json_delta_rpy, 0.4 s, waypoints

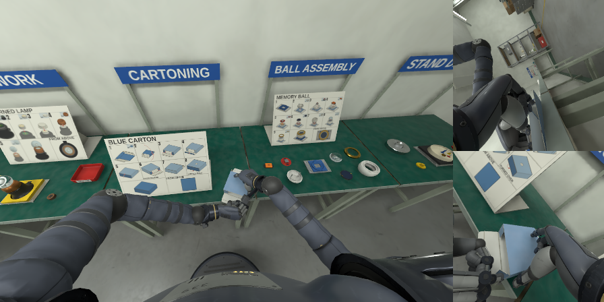R 462 -121 37, 10 6 -99, 87 47 12, 73, tips 15 -12 123, 15 108 123, 6 43 74, -10 40 66, -21 39 59. L 390 -117 23, 68 -71 -19, 71 70 -7, 0, tips 21 -44 80, 18 -48 125, 6 -43 75, -10 -40 66, -22 -39 60. Base. Head -6 50. Camera 126 -8 712, 64 -7 -77, -10 -99 0

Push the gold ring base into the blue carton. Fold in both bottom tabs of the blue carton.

{"right": {"position": {"x": -0.1, "y": -1.0, "z": -2.5}, "rotation": {"roll": -0.4, "pitch": 0.6, "yaw": -0.1}, "grip": 0.74, "thumb": {"thumb_x": -0.1, "thumb_y": -0.3, "thumb_z": -0.4}, "index": {"index_x": -0.2, "index_y": -3.8, "index_z": 0.9}, "middle": {"middle_x": -0.3, "middle_y": 0.0, "middle_z": -0.4}, "little": {"little_x": 0.3, "little_y": 0.0, "little_z": 0.1}}, "left": {"position": {"x": 19.0, "y": -0.3, "z": -0.4}, "rotation": {"roll": 0.1, "pitch": 0.0, "yaw": 0.1}, "thumb": {"thumb_x": 0.5, "thumb_y": -0.9, "thumb_z": 0.3}, "index": {"index_x": -0.3, "index_y": 0.0, "index_z": -0.4}, "middle": {"middle_x": -0.1, "middle_y": 0.1, "middle_z": 0.3}, "ring": {"ring_x": 0.2, "ring_y": 0.1, "ring_z": 0.8}, "little": {"little_x": 0.0, "little_y": 0.0, "little_z": -0.1}}}
